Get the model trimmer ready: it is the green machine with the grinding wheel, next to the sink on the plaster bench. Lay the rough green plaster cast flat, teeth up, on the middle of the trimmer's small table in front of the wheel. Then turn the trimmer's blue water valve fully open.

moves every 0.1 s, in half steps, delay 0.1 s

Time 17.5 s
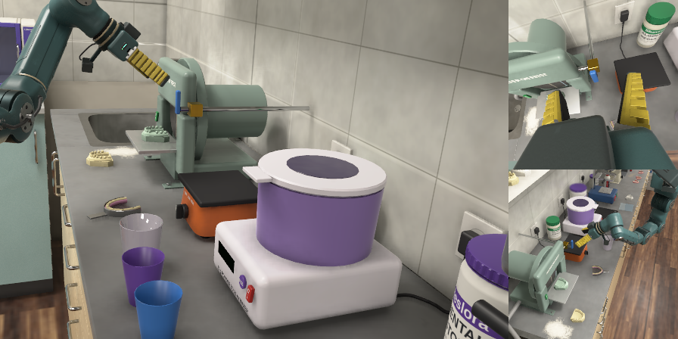C519 R448550547570564532543499410092e394561474

R484486492
hold
hold
R500500500
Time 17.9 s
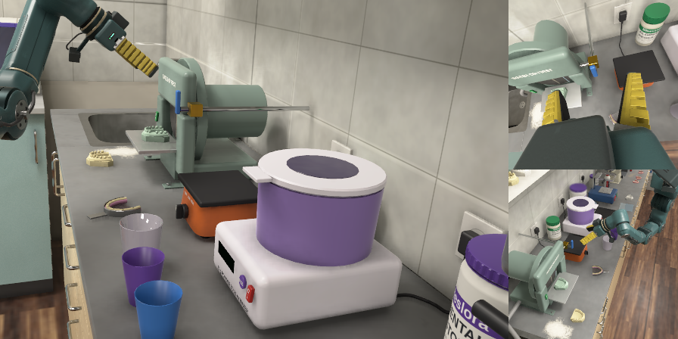C519 R444547545569564533543500410092e393560474

hold
hold
hold
hold
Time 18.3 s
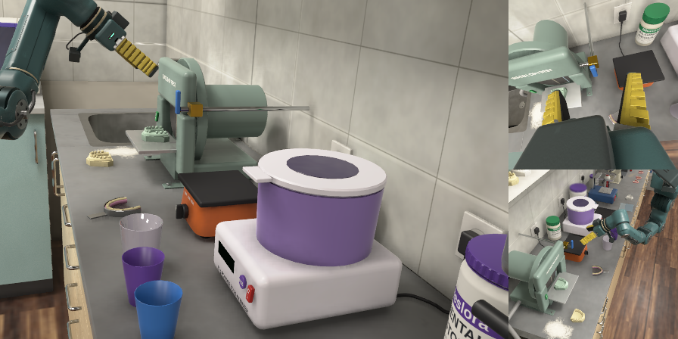C519 R444547545569564533543500410092e393560474

hold
hold
hold
hold
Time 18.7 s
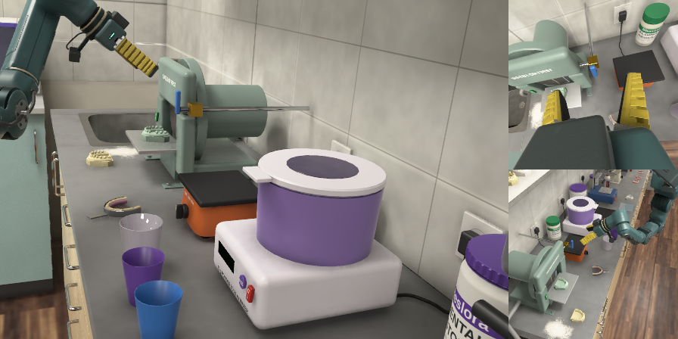C519 R444547545569564533543500410092e393560474

done
